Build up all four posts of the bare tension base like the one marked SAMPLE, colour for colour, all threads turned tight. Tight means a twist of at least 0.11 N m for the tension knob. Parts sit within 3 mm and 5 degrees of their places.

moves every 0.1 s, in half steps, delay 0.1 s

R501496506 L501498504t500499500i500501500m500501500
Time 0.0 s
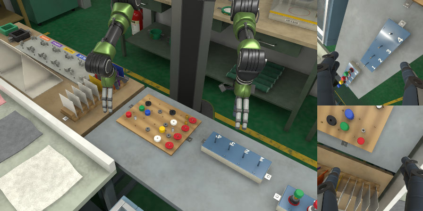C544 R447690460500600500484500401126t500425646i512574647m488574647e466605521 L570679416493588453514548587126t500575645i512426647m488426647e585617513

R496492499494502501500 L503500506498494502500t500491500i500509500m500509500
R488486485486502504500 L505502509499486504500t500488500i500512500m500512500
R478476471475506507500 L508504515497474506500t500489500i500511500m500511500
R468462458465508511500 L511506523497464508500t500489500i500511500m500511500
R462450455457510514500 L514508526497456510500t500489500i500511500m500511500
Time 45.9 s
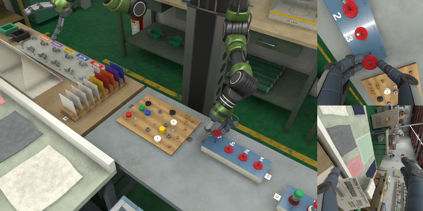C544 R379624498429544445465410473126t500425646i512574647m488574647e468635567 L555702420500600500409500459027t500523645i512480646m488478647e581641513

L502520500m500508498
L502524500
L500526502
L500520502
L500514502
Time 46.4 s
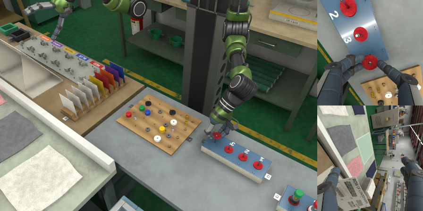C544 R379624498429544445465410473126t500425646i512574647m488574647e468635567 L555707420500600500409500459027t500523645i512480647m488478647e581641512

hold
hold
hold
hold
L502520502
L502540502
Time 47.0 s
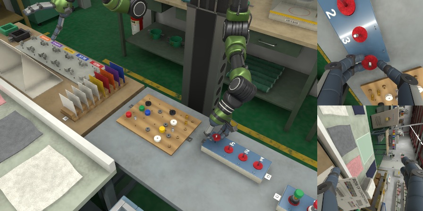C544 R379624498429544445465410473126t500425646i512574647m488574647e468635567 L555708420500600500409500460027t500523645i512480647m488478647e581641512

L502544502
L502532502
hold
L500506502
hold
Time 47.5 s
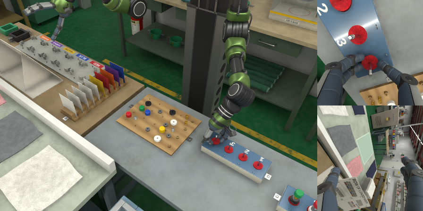C544 R379624498429544445465410473126t500425646i512574647m488574647e468635567 L555715420500600500409500459027t500523645i512480647m488478647e581641511

hold
Lt500494498i500504499m500506498
Lt500498500i500501500m500502500
Lt500501500i500499500m500499500
Lt500502500i500498500m500498500
Lt500503500i500497500m500496500
L502500502t500503500i500497500
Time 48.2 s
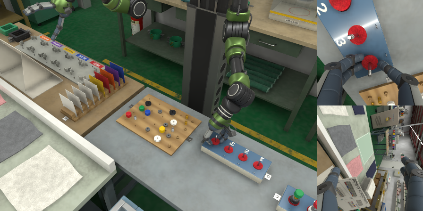C544 R379624498429544445465410473126t500425646i512574647m488574647e468635567 L555715420500600500409500459030t500525645i512479647m488477647e581641511

Li500497500
Lt500502500m500498500
L500496502i500498500m500498500
L495478509i500499500m500498500
L486458520i500498500m500499500
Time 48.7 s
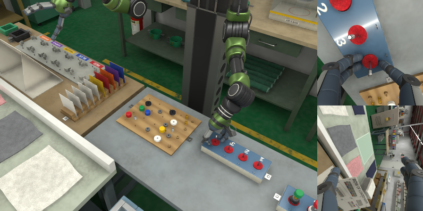C544 R379624498429544445465410473126t500425646i512574647m488574647e468635567 L555714420500600500409500459036t500528645i512475647m488474647e581641511

L464450547t500499500
L439454575m500501500
L420472597
L413488606
L410500611
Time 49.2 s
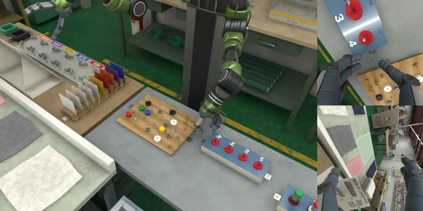C544 R379624498429544445465410473126t500425646i512574647m488574647e468635567 L543707434501600499409501459036t500527645i512474647m488474647e583641524

L410506611
L409508609
L411508608
L417510604
L424510595
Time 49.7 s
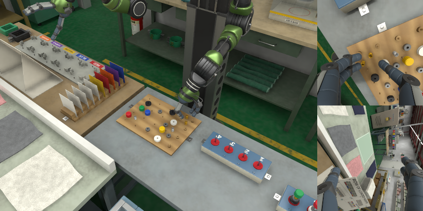C544 R379624498429544445465410473126t500425646i512574647m488574647e468635567 L524708455501600499409501459036t500527645i512474647m488474647e590640532

L436512581
L446512566
L462514549
L474514534
L486512520
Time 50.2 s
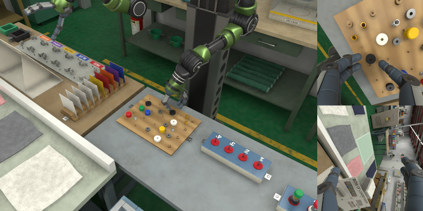C544 R379624498429544445465410473126t500425646i512574647m488574647e468635567 L514711468501600499409500459036t500527645i512474647m488474647e594640531

L493508511
L499504504
hold
hold
hold
L502524502t500498500i500502500m500502500
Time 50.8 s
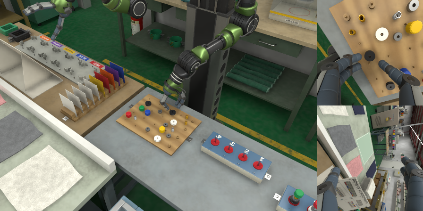C544 R379624498429544445465410473126t500425646i512574647m488574647e468635567 L513712469500600500409500459036t500527645i512474647m488474647e594640530

L502546502t500495499i500505499m500504499
L502552502t500498500i500502500m500501500
L500542500t500501500
L500526500
Li500499500
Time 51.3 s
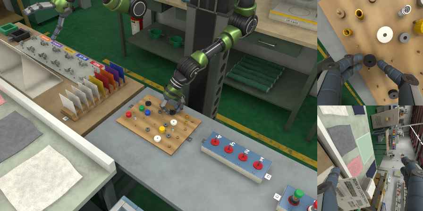C544 R379624498429544445465410473126t500425646i512574647m488574647e468635567 L512720469500600500409500459032t500525645i512476647m488476646e593640529

hold
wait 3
Lt500496500i500504500m500504500
hold
Li500504500
Lt500496500i500505500m500504500
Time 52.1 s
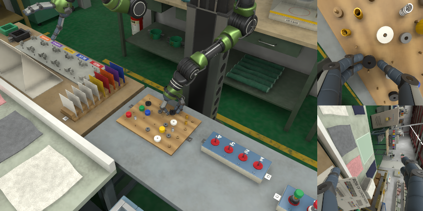C544 R379624498429544445465410473126t500425646i512574647m488574647e468635567 L512721469500600500409500459027t500523645i512479646m488478646e592640529

Lt500496500m500504500
Lt500501500i500505500m500504500
Lt500498499i500501499m500501499
Lt500495498i500503499m500503499
L502488502t500494498
L504462501
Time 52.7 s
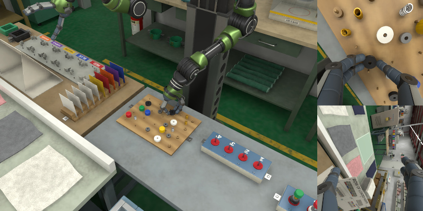C544 R379624498429544445465410473126t500425646i512574647m488574647e468635567 L512721469500600500409500459023t500521645i512481646m488480646e593640529

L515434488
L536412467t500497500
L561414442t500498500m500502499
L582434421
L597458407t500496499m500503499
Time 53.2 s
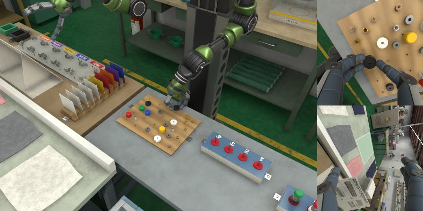C544 R379624498429544445465410473126t500425646i512574647m488574647e468635567 L518707463500600500409500459024t500521645i512481647m488480646e594640532

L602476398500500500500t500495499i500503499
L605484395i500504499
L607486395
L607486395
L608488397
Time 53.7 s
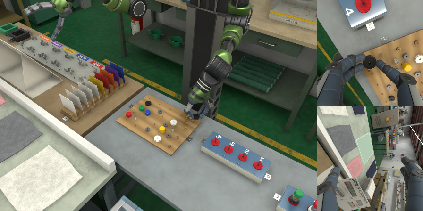C544 R379624498429544445465410473126t500425646i512574647m488574647e468635567 L541702440499600500409499459023t500521645i512482647m488480646e585641529

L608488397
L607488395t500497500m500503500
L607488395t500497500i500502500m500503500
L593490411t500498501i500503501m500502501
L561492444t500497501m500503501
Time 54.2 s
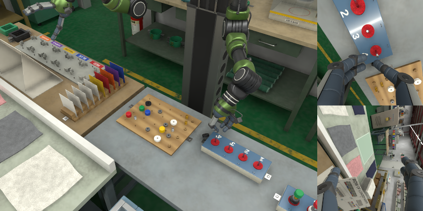C544 R379624498429544445465410473126t500425646i512574647m488574647e468635567 L562700420499600500409499459012t500515645i512486646m488485646e581641513

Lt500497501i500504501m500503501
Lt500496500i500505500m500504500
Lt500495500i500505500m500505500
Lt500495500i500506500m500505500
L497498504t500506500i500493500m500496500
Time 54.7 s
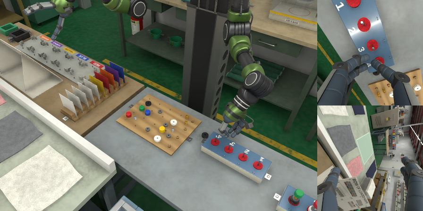C544 R379624498429544445465410473126t500425646i512574647m488574647e468635567 L566700416500600500409500459001t500509645i512492647m488490647e582641510

L484500518500496500500t500516500i500484500m500486500
L470502534500490500500t500516500i500484500m500485500
L452504553500478500500i500489500m500490500
L442508564500466500500
L437514571500458500500
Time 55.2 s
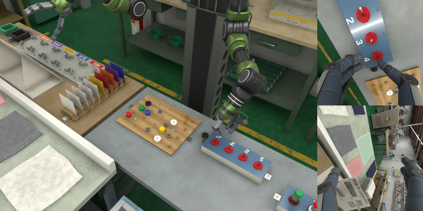C544 R379624498429544445465410473126t500425646i512574647m488574647e468635567 L559701423500600500413500451032t500525646i512476647m488476647e581641518

L436522569500454502500
L445534560498456502500
L456544548498460500500
L470550534498466500500
L481548523500472500500
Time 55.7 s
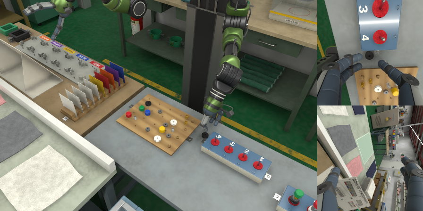C544 R379624498429544445465410473126t500425646i512574647m488574647e468635567 L548708434501600500431500427033t500525646i512475647m488476647e584641529

L489540511
L497534506
L499522504
L500514502
hold
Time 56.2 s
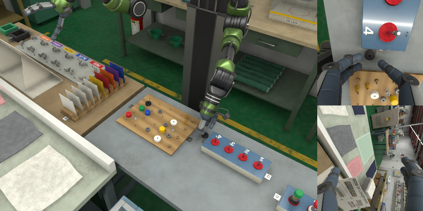C544 R379624498429544445465410473126t500425646i512574647m488574647e468635567 L547714435500600500437500422033t500525646i512475647m488476647e585641529

L502502502
hold
hold
L502524502500498500500
L502546500
L502554500
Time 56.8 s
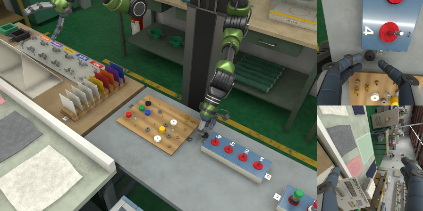C544 R379624498429544445465410473126t500425646i512574647m488574647e468635567 L547718436500600500437501422033t500525646i512475647m488476647e585641529

L502542500
L502526502
hold
hold
L504506503500500500500
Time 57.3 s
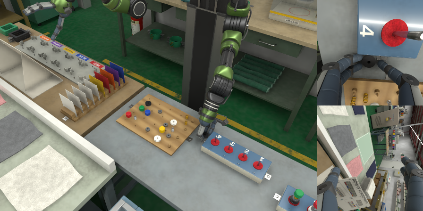C544 R379624498429544445465410473126t500425646i512574647m488574647e468635567 L547723435500600500437500422032t500525645i512475647m488476647e584641527

hold
Lt500502501
hold
L503502504
L503496504
L503494504502508500500
L501496504502524500500
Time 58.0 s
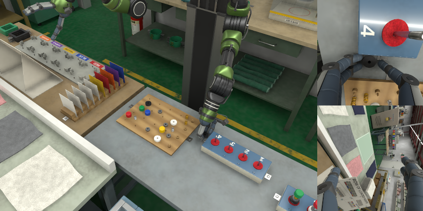C544 R379624498429544445465410473126t500425646i512574647m488574647e468635567 L547722435500600500437500422033t500526646i512475647m488476647e584641528

L500500502500528500500
L500504502500522500500t500499500
L500508502
hold
hold
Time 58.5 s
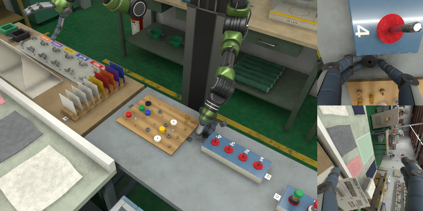C544 R379624498429544445465410473126t500425646i512574647m488574647e468635567 L547723436500600500427500431033t500525646i512475647m488476647e584641527

hold
Lt500495500i500505500m500504500
Lt500494500m500505500
Li500505500m500505500
Lt500494500i500506500m500505500
Lt500499500i500501500m500505500
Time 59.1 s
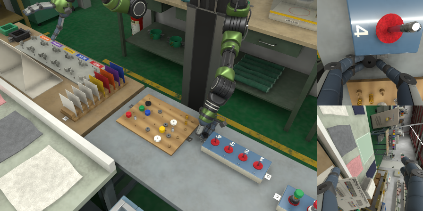C544 R379624498429544445465410473126t500425646i512574647m488574647e468635567 L547723435500600500427500431025t500521646i512479647m488480647e584641527

Lt500498499i500502499m500501499
Lt500494498i500504499m500503499
Lt500492497i500505498m500503498
L502498502m500504499
L502476502t500494498
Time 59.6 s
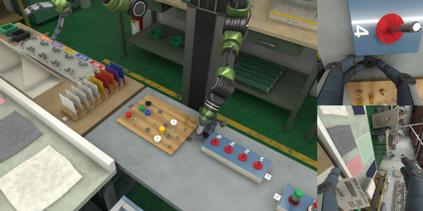C544 R379624498429544445465410473126t500425646i512574647m488574647e468635567 L547723436500600500427500431022t500520645i512480647m488481647e584641527

L502446502500502500500
L502408502500506500500
L506384497500510500500
L525386477500516500500
L552404449500518500500
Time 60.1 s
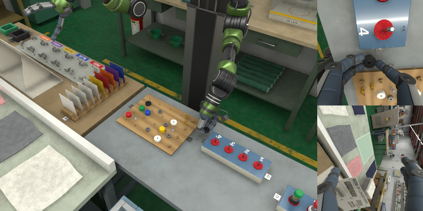C544 R379624498429544445465410473126t500425646i512574647m488574647e468635567 L547709435500600500425500434022t500520645i512480647m488481647e584641529

L577436423500520500500
L593462407500520500500
L602480400500522500500
L606490397500522500500
L606492397500520500500
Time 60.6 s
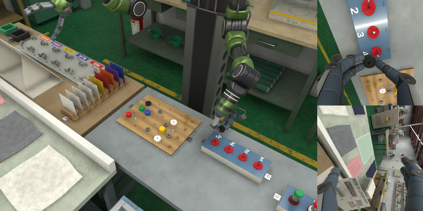C544 R379624498429544445465410473126t500425646i512574647m488574647e468635567 L563698419500600500416500445022t500520645i512480647m488481647e582641513

L604494398500520500500
L598494404500518498500
L589496412500518498500
L577500425500514498500
L563504439
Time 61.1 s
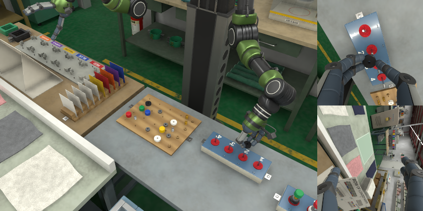C544 R379624498429544445465410473126t500425646i512574647m488574647e468635567 L583698399500600500410500457022t500520645i512480647m488481647e587636490

L545506458
L531508472
L518506484
L509506493
hold
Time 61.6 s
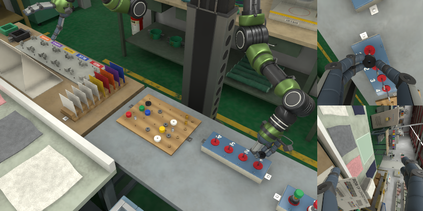C544 R379624498429544445465410473126t500425646i512574647m488574647e468635567 L591699391500600500409500459022t500520645i512480647m488481647e590633482

Lt500495499m500505498
hold
hold
hold
hold
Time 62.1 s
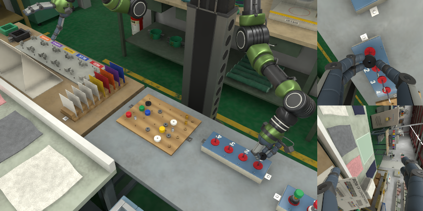C544 R379624498429544445465410473126t500425646i512574647m488574647e468635567 L591700391500600500409500459022t500520646i512481646m488482646e590633482

hold
L499498504
hold
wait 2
L500502502
L500508502
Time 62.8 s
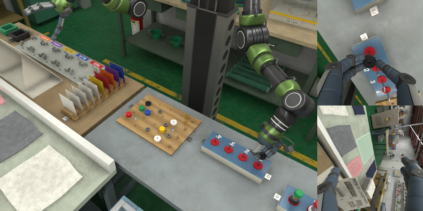C544 R379624498429544445465410473126t500425646i512574647m488574647e468635567 L591700391500600500409500459022t500520646i512481646m488482646e589633483

L500516502
L500522502
L500532502
L500540502
L500546502
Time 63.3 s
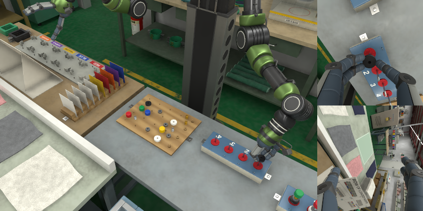C544 R379624498429544445465410473126t500425646i512574647m488574647e468635567 L591706391500600500409500459022t500520646i512481646m488482646e590633482

L500548502
L500540502
L500528502
hold
hold
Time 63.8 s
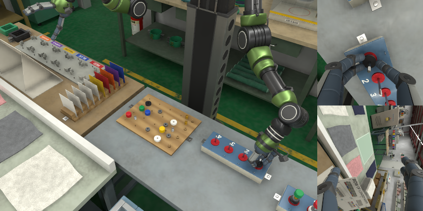C544 R379624498429544445465410473126t500425646i512574647m488574647e468635567 L591713391500600500409500459022t500520646i512481646m488482646e590632479

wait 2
Lt500495498i500503499m500503499
Lt500498500i500501500m500501500
Lt500501500i500499500m500499500
Lt500502500i500498500m500498500
Lt500503500i500497500m500497500
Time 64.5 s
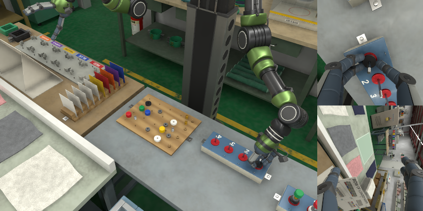C544 R379624498429544445465410473126t500425646i512574647m488574647e468635567 L591713391500600500409500459024t500521646i512479647m488480646e590632479

Lt500504500i500496500m500496500
Li500498500
Li500498500
L501494504
L501474504m500499500
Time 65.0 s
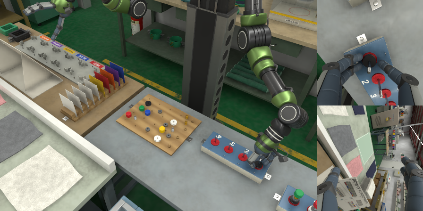C544 R379624498429544445465410473126t500425646i512574647m488574647e468635567 L591713391500600500409500459032t500526646i512476647m488476646e590632479

L499446504500502502500
L485416508
L468402516
L431422529500502500500
L399454544500504500500
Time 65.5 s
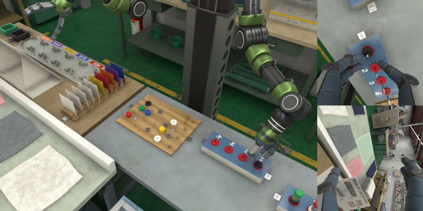C544 R379624498429544445466410473126t500425646i512574647m488574647e468635567 L587699393500600500408500460033t500526646i512475647m488476646e588634485

L376488553
L368506558500504500500
L366514558500504500500
L366516558
L366518558500504502500
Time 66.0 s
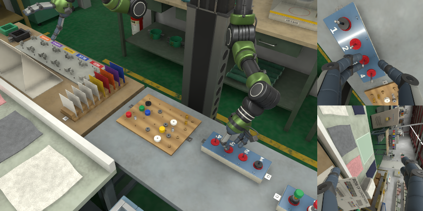C544 R379624498429544445465410473126t500425646i512574647m488574647e468635567 L560699403500600500407500463033t500526646i512475647m488476646e581638496

L366520558500504502500
L366518556500506502500
L366518558
L366518556498504502500
L366518558498504502500
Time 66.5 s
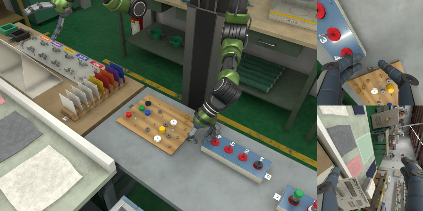C544 R379624498429544445465410473126t500425646i512574647m488574647e468635567 L533703414500600500406500466033t500526646i512475647m488476646e576639502

L366520558
L368518558500504500500
L376518553500504500500
L387520549500504502500
L403520541
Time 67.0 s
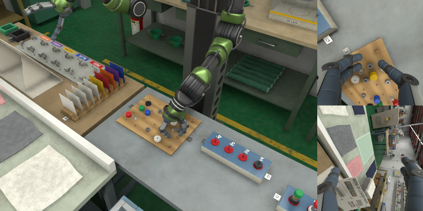C544 R379624498429544445465410473126t500425646i512574647m488574647e468635567 L507707425501600500405501468033t500526646i512475647m488476646e570639502

L422518534500502502500
L445518525
L464516517
L479512511
L491508505
